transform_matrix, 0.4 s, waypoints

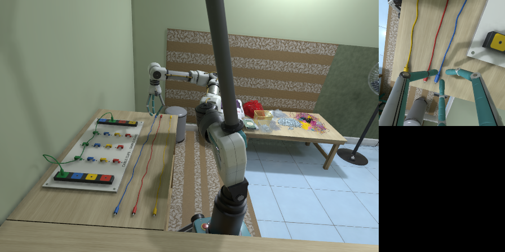R 312 -637 38, 0 1 -100, 89 -46 0, 24, tips 0 -18 199, 16 9 200, -16 9 199. Base. Camera 466 719 732, -25 -83 -49, -97 24 8
matrix: 0.464 0.886 0.005 0.312 0.886 -0.464 0.011 -0.637 0.012 -0.001 -1.000 0.038; gripper: 0.024; thumb: 0.000 -0.018 0.199; index: 0.016 0.009 0.200; middle: -0.016 0.009 0.199
base: 0.000 0.000 0.000

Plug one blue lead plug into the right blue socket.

matrix: 0.460 0.888 0.005 0.309 0.888 -0.460 0.008 -0.647 0.010 0.001 -1.000 0.011
